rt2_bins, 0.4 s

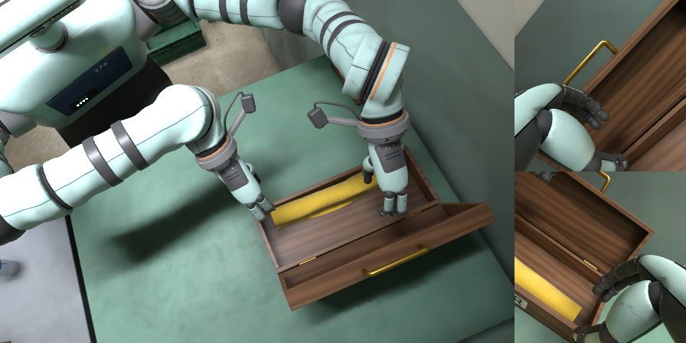R 610 95 112, 10 23 -97, 94 -35 2, 41, tips 12 13 105, 18 66 105, 4 66 105. L 745 222 151, 8 -6 -100, -94 34 -9, 40, tips 13 -13 104, 20 -66 105, 5 -66 105. Base. Camera 764 22 700, -30 15 -94, 67 74 -10

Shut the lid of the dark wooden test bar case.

0 72 98 141 126 122 128 126 128 128 128 128 128 128 128 128 128 160 95 177 119 85 131 129 128 128 128 128 128 128 128 128 128 128 128 128
